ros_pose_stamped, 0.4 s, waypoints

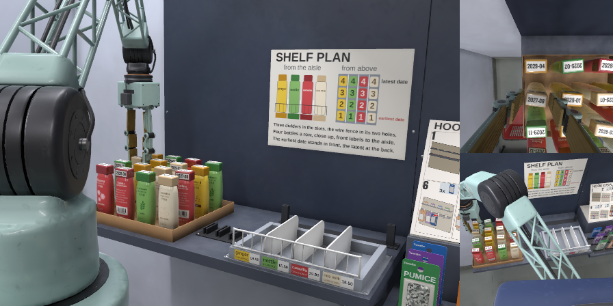R 798 508 169, 0 0 -100, -14 -99 0, 61. Base. Camera -309 -500 453, 84 51 -18, 52 -86 2
pose: {position: {x: 0.7975, y: 0.5082, z: 0.1690}, orientation: {x: 0.997, y: -0.073, z: -0.002, w: 0.002}}
gripper: {position: 0.0613}
base: {forward: 0.0000, left: 0.0000, turn_left: 0.000}

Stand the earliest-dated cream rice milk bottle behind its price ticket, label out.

pose: {position: {x: 0.7975, y: 0.5081, z: 0.1672}, orientation: {x: 0.997, y: -0.073, z: 0.000, w: 0.000}}
gripper: {position: 0.0591}
base: {forward: -0.0001, left: 0.0000, turn_left: 0.000}
